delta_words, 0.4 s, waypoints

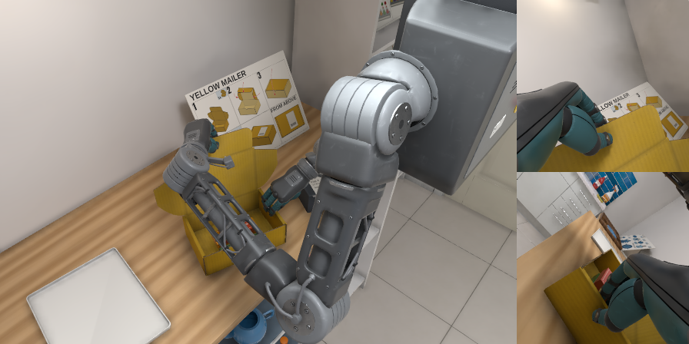R 36 859 777, -41 91 7, -68 -26 -68, 5, tips 16 36 124, 21 57 125, 4 54 125, -12 51 121. L -115 647 813, 22 77 60, 21 56 -80, 0, tips 17 -42 123, 19 -57 126, 4 -51 125, -13 -48 122. Base. Camera 1794, -1 68 74, 100 1 0

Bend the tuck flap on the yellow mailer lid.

R right 0 tipaway 0 close 5t502520492i499488495m500493496r500498499 L right 2 down 26 near 3 tipaway 16 tipleft 9 open 1t497486495i501515494m500507496r500500500 B500500500
